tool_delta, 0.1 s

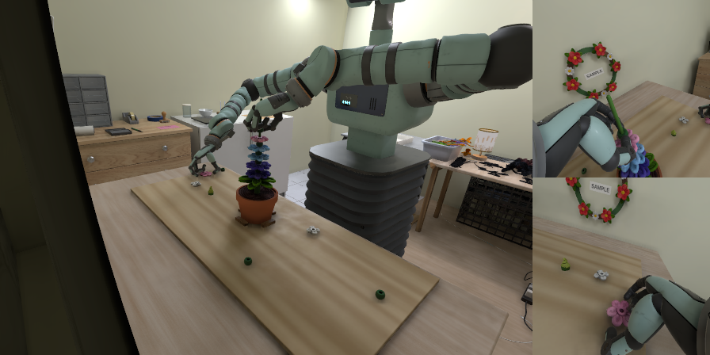R -188 376 919, 26 87 -43, -86 1 -51, 33, tips 13 8 92, 13 70 92, 5 37 62. L -10 154 658, -25 87 44, 87 0 49, 5, tips 15 -25 90, 15 -50 92, 5 -37 55. Camera 1207, 2 37 93, 100 -5 0

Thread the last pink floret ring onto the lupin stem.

R500500500500500500501t500500500i500501500m500500500 L496500506500500500495t501496499i501504498m500500500
